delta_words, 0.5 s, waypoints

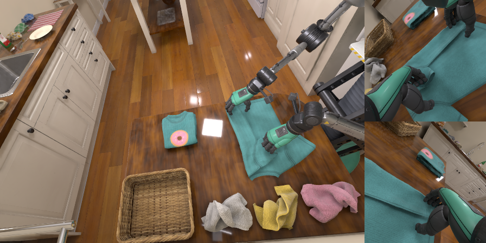R 129 758 532, 0 100 0, -100 0 -6, 61, tips 15 9 125, 21 85 125, 4 85 125, -13 86 122, -28 87 109. L 255 744 341, 25 97 2, 97 -25 7, 52, tips 15 -14 124, 21 -80 126, 4 -80 126, -13 -81 122, -28 -83 110. Base. Camera 1556, -17 82 55, 98 20 0

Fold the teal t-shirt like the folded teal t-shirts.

R down 1 tipaway 0 close 1t500500500i501499501m500501500r500500500l500501500 L right 51 up 1 away 4 tipaway 0 open 1t500500500i500501500m500501500r500501500l500501500
